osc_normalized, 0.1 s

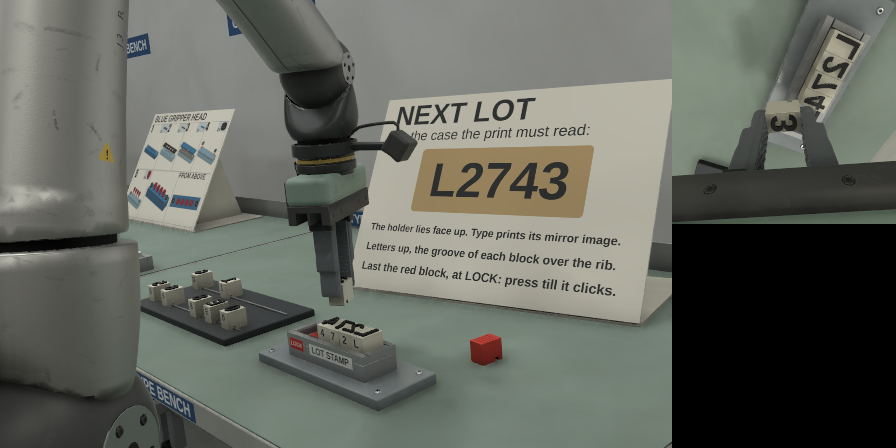R 408 191 940, 0 0 -100, -89 -46 0, 27. Camera -65 -405 1150, 61 77 -19, 76 -64 -10

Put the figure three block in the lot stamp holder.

[-0.042, 0.010, -0.005, -0.001, 0.013, -0.192, 0.97]
